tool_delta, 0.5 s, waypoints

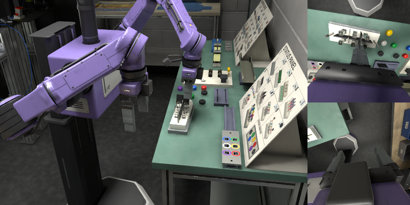R -67 471 758, 0 100 0, -31 0 -95, 94. L 106 570 1060, -7 100 2, 24 0 97, 2. Camera 672, -2 49 87, 100 4 0

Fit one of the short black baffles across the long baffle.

R500500500 L499501515500500500498
